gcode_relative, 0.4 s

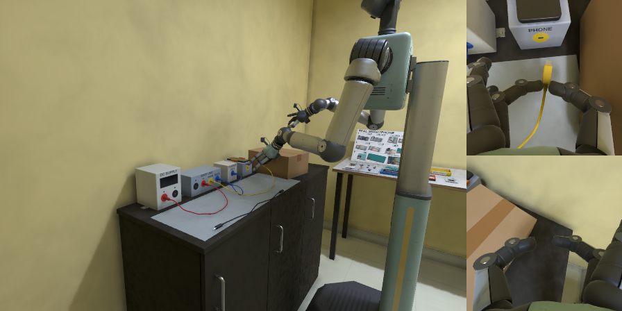R 588 -279 1138, 82 6 -57, 32 -87 37, 21, tips 0 -20 129, 23 102 129, 0 18 131, -23 103 129. L 586 64 939, 62 -8 -78, -17 -99 -3, 6, tips 0 15 129, 23 -81 144, 0 -9 132, -23 -80 143. Base. Camera -95 1273 1270, 58 -79 -20, -81 -59 1

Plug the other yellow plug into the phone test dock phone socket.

T1 G91 G1 X0.2 Y-0.4 Z-0.2 A0.0 B0.0 C0.0 S21.6
T2 G91 G1 X37.3 Y-8.8 Z-33.2 A0.3 B5.1 C11.0 S0.0
T2 M100 (thumb) 0.0 -0.4 -0.8
T2 M100 (index) 0.0 3.2 1.1
T2 M100 (middle) 0.0 0.9 -2.2
T2 M100 (ring) 0.0 2.3 2.2
